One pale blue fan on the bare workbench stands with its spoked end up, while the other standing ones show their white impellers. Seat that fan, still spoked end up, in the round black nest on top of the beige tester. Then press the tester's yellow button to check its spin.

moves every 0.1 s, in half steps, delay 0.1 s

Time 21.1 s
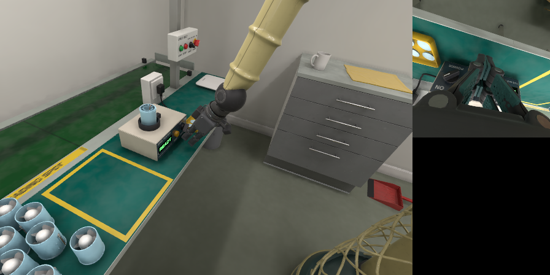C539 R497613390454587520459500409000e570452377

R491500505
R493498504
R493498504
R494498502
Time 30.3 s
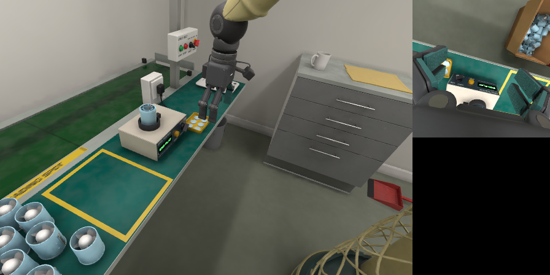C539 R515577382500600500459500409112e582437325

hold
hold
hold
hold
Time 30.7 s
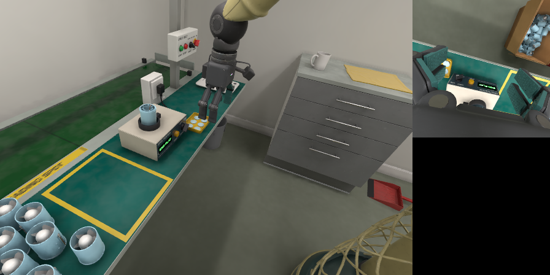C539 R515577382500600500459500409112e582437325

hold
hold
hold
hold
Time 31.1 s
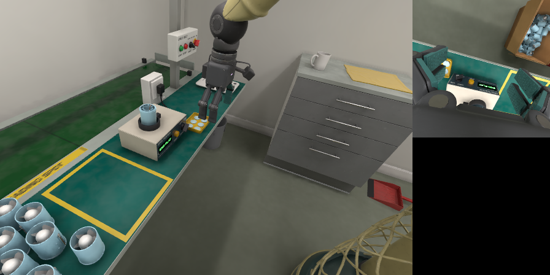C539 R515577382500600500459500409112e582437325

hold
hold
hold
hold
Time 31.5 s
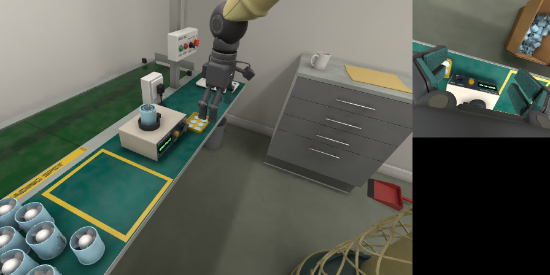C539 R515577382500600500459500409112e582437325

done
